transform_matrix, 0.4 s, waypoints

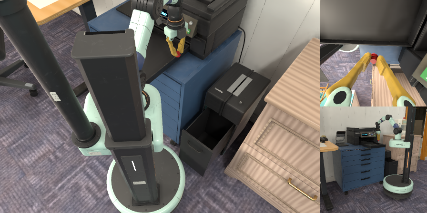R 339 -179 753, -7 -8 -99, 53 -84 3, 15. Camera -398 -83 1388, 58 -1 -81, -5 -100 -2
matrix: 0.843 0.534 -0.067 0.339 0.530 -0.845 -0.078 -0.179 -0.098 0.030 -0.995 0.753; gripper: 0.015

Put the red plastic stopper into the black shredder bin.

matrix: 0.994 0.108 -0.015 0.249 0.106 -0.992 -0.071 -0.287 -0.022 0.069 -0.997 0.752; gripper: 0.000
